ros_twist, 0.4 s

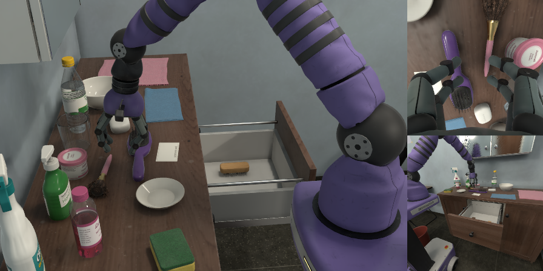R 531 -293 298, 17 -1 -99, 98 -5 17, 42, tips 18 -29 147, 18 29 147, -18 28 147, -18 -28 147. Camera 406 658 888, -7 -85 -52, -100 9 -1

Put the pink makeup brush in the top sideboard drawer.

twist: {linear: {x: 0.051, y: 0.022, z: 0.005}, angular: {x: -0.02, y: -0.22, z: -0.10}}
gripper: {position: 0.041}
thumb: {thumb_x: 0.000, thumb_y: 0.000, thumb_z: 0.000}
index: {index_x: 0.000, index_y: 0.000, index_z: 0.000}
middle: {middle_x: 0.000, middle_y: 0.000, middle_z: 0.000}
ring: {ring_x: 0.000, ring_y: 0.000, ring_z: 0.000}
